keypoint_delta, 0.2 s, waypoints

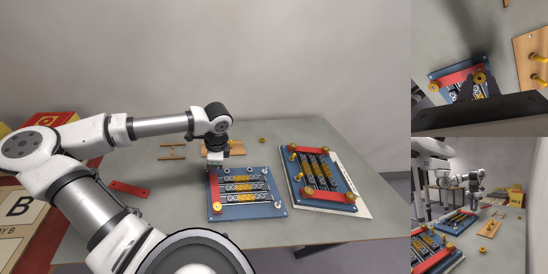R 30 472 316, 0 100 0, 6 0 100, 27. Base. Camera 551, 0 71 70, 100 0 0

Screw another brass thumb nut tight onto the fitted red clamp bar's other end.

R499506500500501509499501493 B500500500
